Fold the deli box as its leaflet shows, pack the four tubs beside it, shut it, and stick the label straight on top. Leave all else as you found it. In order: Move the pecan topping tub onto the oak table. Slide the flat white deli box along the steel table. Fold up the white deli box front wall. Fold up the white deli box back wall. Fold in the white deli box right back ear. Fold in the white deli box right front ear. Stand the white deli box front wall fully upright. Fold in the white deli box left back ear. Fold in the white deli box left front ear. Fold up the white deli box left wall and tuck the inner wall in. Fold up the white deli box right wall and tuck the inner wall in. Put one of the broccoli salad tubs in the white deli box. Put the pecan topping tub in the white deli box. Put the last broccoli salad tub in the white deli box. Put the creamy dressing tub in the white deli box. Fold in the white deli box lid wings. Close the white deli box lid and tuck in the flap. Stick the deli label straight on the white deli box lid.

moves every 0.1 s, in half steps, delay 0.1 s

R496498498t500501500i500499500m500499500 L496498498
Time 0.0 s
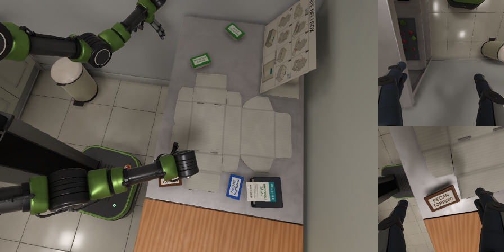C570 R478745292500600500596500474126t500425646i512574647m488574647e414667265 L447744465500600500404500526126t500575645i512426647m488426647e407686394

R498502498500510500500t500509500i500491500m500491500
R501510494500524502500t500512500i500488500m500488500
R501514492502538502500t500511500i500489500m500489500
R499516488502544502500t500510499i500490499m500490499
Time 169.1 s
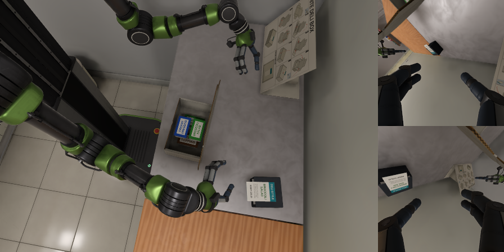C570 R528707280561550562461451578078t500452645i512547646m488547646e414691302 L559707386520551416574549547077t500548646i512454646m488453647e448687421

B461493502
B452492503
B452491503
B459493502
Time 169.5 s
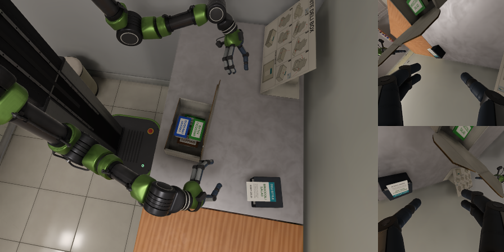C570 R515707281560550562460451578078t500452645i512547646m488547646e399691302 L544707387521551416573549548077t500548646i512454646m488453647e433688421

B473495501
hold
hold
hold
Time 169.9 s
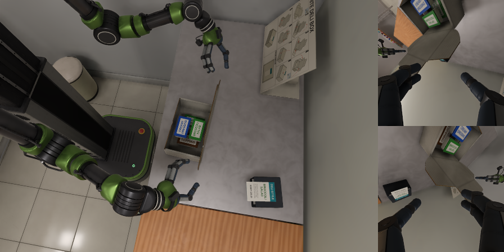C570 R498706281561549563460451577078t500452645i512547646m488547646e388691301 L528705387522551417574548548077t500548646i512453646m488453647e421687421

L504504502500502500500
hold
R478488502 L478486502
hold
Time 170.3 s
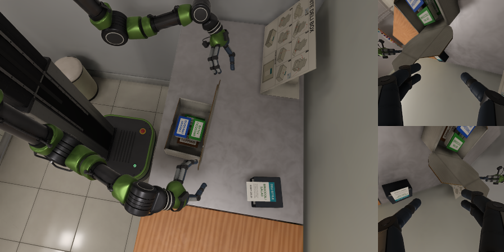C570 R504708281560550563460451577078t500452645i512547646m488547646e389691302 L533707387520551416573549548077t500548646i512454646m488453647e422687421

hold
hold
hold
hold
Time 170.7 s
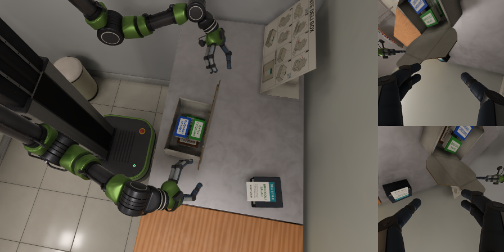C570 R502707281560550563460451577078t500452645i512547646m488547646e389691302 L531706387521551416574548547077t500548646i512454646m488453647e422687421

hold
hold
R499512524 L486514478
R511532547 L485534454
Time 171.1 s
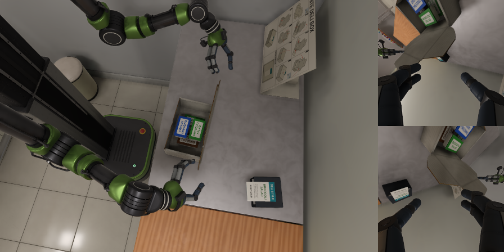C570 R502707281560550563460451577078t500452645i512547646m488547646e388691302 L531706387521551416574548547077t500548646i512454646m488453647e422687421

R519546566 L483550436
R520550573498500500500 L481554432
R520550575 L477554431
R516548572498504502500 L477550433500496500500
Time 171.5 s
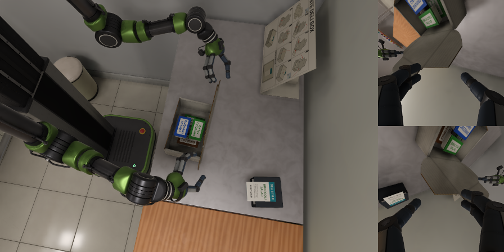C570 R505715291560550562460451578078t500452645i512547646m488547646e386692305 L529714377520551416574548547077t500548646i512454646m488453647e418689418

R516532554499516506500 L486534448502484504500
R517516532501528510500 L496518465503472510500
R516504516502538514500 L504504478504462515500
R513500509506542517500 L506500485504458517500
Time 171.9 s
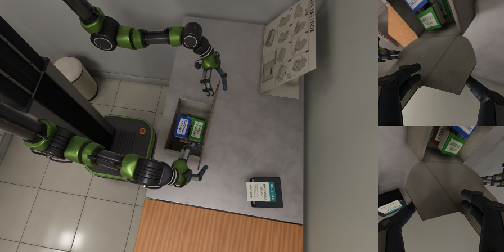C570 R509720299564552556470450581078t500452645i512547646m488547646e385692307 L527720369527553419567550555077t500548646i512454646m488453647e415689416

R505498509508544519500 L503498488502456520500
R497496508512542519500 L497496494500456522500
R491496507514542520500 L490496499497458524500
R487496507516542520500 L484496498495458524500
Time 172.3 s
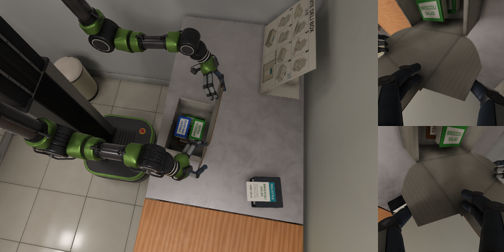C570 R510720300570557542496444583078t500451645i512547646m488547646e386692308 L528720367539557428545556569078t500548646i512454646m488453647e414689414

R485496510518540520500t500501500 L482496500495458526500
R485496512520540520500 L482496496493460527500
R486494517522538519500 L481494494491462529500m500502500
R486494521524536519500 L477494487489462531500
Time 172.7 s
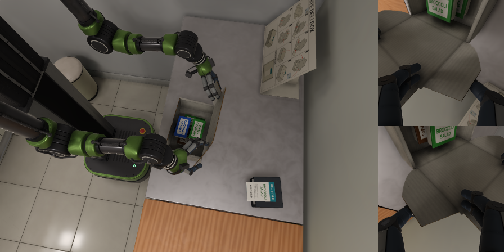C570 R508719302572561532521436574078t500452645i512547646m488547646e387692309 L525720367546561436520563575078t500548646i512453646m488452647e414689413

R485494527526536519500 L475492485487464531500
R487494527528534519500 L476492483485466530500
R490492517532528516500 L485492490479472530500t500499499
R495492506537522512500 L494492497473478529500
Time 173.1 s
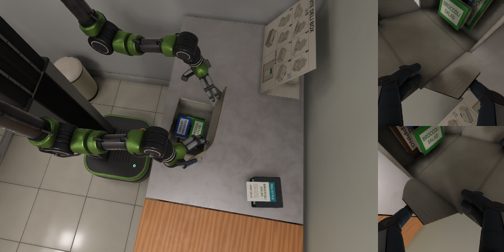C570 R506719305572565527542430558078t500452645i512547646m488547646e390691309 L522719365548565441494570571077t500549646i512453646m488455646e416689411

R498490496541518509500 L499492506469482529500m500498500
R499492492544516507500 L501490508467484527500t500499500m500498500
R497492492544514505500m500501501 L503490508467484527500m500498500
R497490492542514505500t500501500 L503492508465484526500m500498500
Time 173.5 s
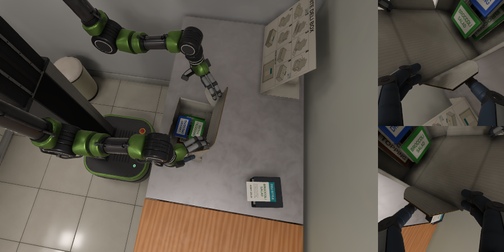C570 R506718305571562533550422539078t500452645i512547646m488547646e392691308 L522718365545562436477578559077t500548645i512453646m488454646e419688412

R497490490542516505500 L503492508465484526500m500498500
R499490490542516507500 L503492508465484526500
R499492492542516507500 L503490508467484527500m500497500
R499492492542514507500 L503492508467486527500
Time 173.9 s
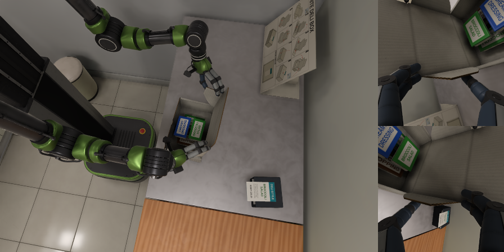C570 R506716303573554541555417512079t500451645i512547646m488547647e393690305 L523716366543554427458583537078t500549645i512453646m488453646e423687415

R499494492542514505500 L503492508467486525500t500498501m500499500
R499492492544516505500 L503492506467486525500i500499500m500501500
R499492492544516505500 L501492506467484525500
R499490492540514504500 L501492506467486525500
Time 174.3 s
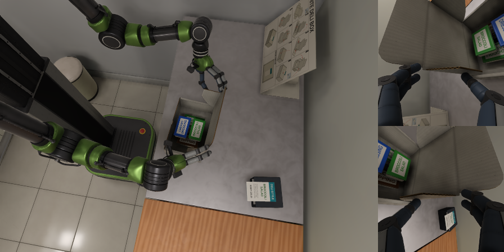C570 R506715302575547546557419490078t500452645i512547646m488547647e394690303 L524715367541547422446581521078t500549646i512454646m488452646e425686416

R498494496528510503500 L499494506476490517500
R498496498516506502500 L500496504487494511500
hold
hold
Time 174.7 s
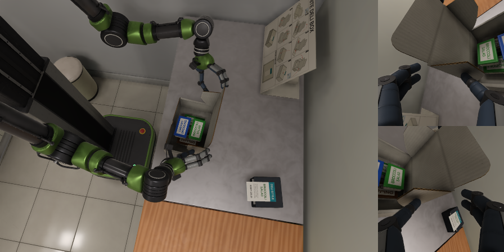C570 R506714301577540549558423472078t500452645i512547646m488547647e394690302 L524714368542540419436577505077t500548646i512453646m488453646e426686418

hold
R510490501502504514500t500502501 L513492491505496513500
R522484502503504527500 L524488485509494525500
R527482509493498527500 L525484477518502522500t500500499
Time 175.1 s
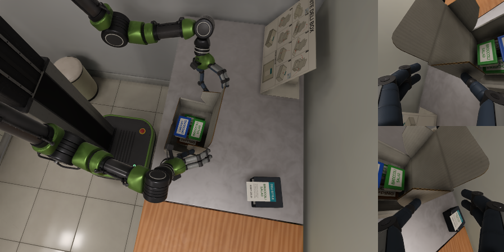C570 R507714301576543549560426470078t500452646i512547646m488547647e395690302 L525714368541543420433574505077t500548646i512453646m488453646e427685418

R522488517484488520500 L515488473523512509500
R515490524475478511500t500501500 L503488472527522497500
R509488525473476507500 L495488473527524493500
R504490521479480504500 L492490481519518494500
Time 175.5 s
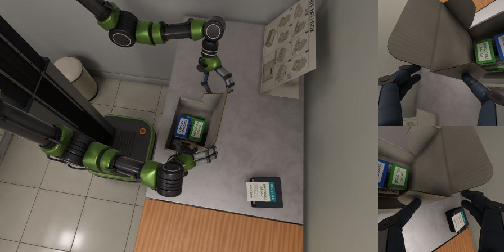C570 R511712303567556549570431482078t500452646i512547646m488547647e404687300 L528713364533555424430569519079t500549645i512453646m488453646e435681414

Rt500501499 L493494489511510495500
Rt500500499i500499500 Lt500498501
Rt500504500i500496501m500497500
Rt500507500i500494500m500495499 Lt500497501
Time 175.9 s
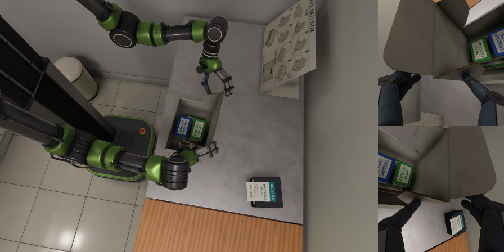C570 R511711305563560549572431491079t500452645i512547646m488547647e408685300 L527712362530560425433569528080t500550645i512453646m488453646e438680412

Rt500506500i500496500
R494500503500498496500t500503500i500499500m500499500 L494500499498502496500t500496500
R481502508502490484500t500501500 L481500504491510487500
R466504512503482472500t500499500i500501500m500502500 L467502508482520478500
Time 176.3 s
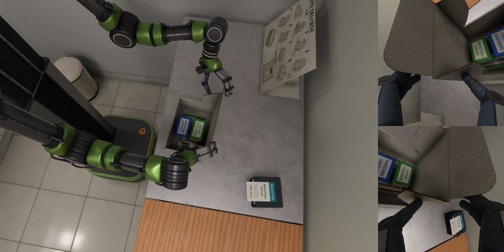C570 R511711305563558551571430492072t500455645i512545646m488544647e407686300 L527712362529558424435570529078t500549645i512453646m488453646e437680412

R456506515504476462500i500501500 L455504509477526469500
R452504517505472458500 L451504511475528467500
R452504517505470458500t500502500i500496500m500498500 L451504511476528465500
R452506515503472458500t500502500m500498500 L453504511478528465500
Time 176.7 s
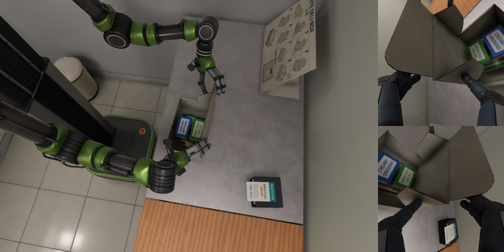C570 R505712308566545560557418499074t500454645i512545646m488545646e399689302 L520712363526545415450582528078t500548645i512453646m488453646e430684415

R452508515501472458500 L453508511478526465500
R452512517499474458500 L453510511480524464500
R450516517495476457500 L449514510484522462500
R450518519491478457500 L449518508487522458500
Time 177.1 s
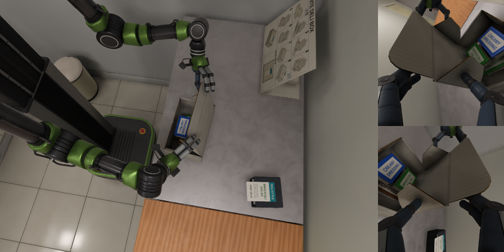C570 R496713310564528572534406507072t500454645i512543646m488543646e387691305 L512714365520528406475594523077t500548645i512453646m488453646e419688418

R448522518487480456500 L447522508489522456500
R450526517487480456500 L449526508489522456500
R452532517485478456500 L453532511493522457500
R454536513485476458500 L454536513492522459500t500499501
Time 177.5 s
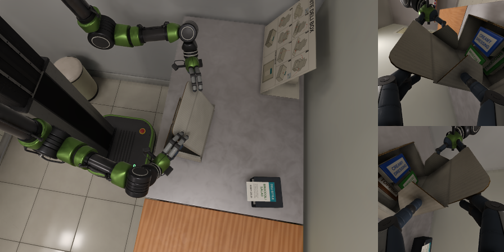C570 R488717313560519577509402517072t500454645i512543646m488543646e377693309 L503718366513518402502598518077t500547645i512453646m488453646e409691419

R454540513482476460500 L456538513494524459500
R455540511482476460500 L456540513497524457500
R455542509478476461500 L458540513499524458500
R457544507476476463500 L458542512503522458500t500499500
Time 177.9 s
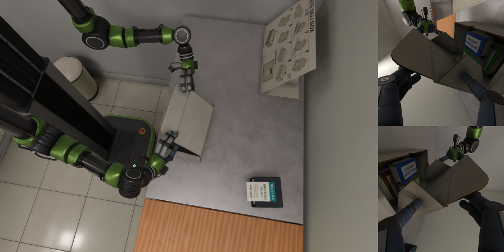C570 R482723315554514583487404525072t500454645i512543646m488543646e373693311 L497723368504514401525596515077t500548646i512453646m488453646e405692420

R461544506471478467500 L462542512507522458500
R465544504469478468500 L467544510511520457500
R471540505467480468500 L473540511513520457500
R473538503467480468500 L477538510513520457500t500499499
